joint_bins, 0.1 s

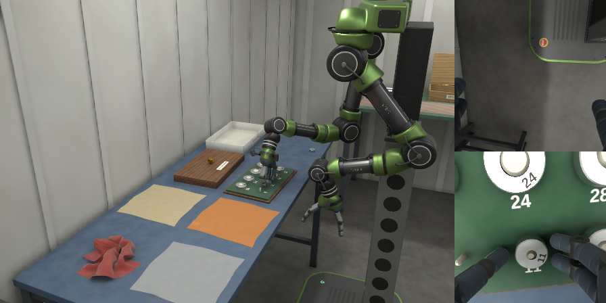R joints -40 2 103 26 -77 135, 385 96 893, 1 -3 -100, -8 -100 3, 43, tips 0 -31 145, 12 29 146, -12 29 146. L joints 0 -49 123 0 -103 -6, 116 212 804, 19 -6 -98, -98 7 -20, 126, tips 0 75 145, 12 -74 147, -12 -74 147. Torso joints 698. Base. Camera -122 1648 1690, 38 -85 -38, -91 -40 -1

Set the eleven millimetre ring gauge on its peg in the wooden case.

128 128 128 128 128 128 96 128 128 128 128 128 128 128 128 128 128 128 128 128 128 128 255 128 128 128 128 128 128 128 128 128 128 128 128 128
